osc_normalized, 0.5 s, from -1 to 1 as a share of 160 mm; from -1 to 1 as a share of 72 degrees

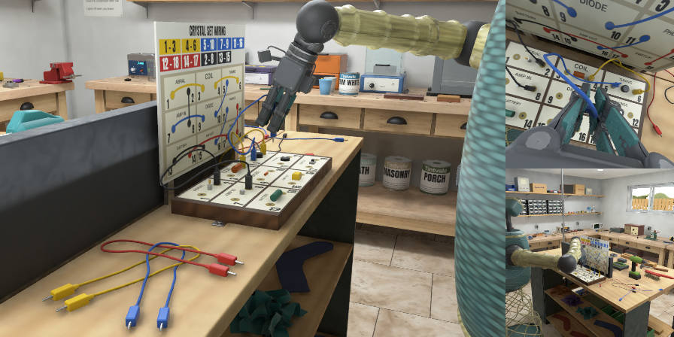R 657 -194 1026, 40 11 -91, 27 -96 1, 11. Base. Camera 52 684 1219, 57 -77 -27, -80 -60 2

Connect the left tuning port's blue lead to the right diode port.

[0.009, 0.004, -0.304, 0.006, -0.018, 0.002, 1.00, 0.000, 0.000, 0.000]
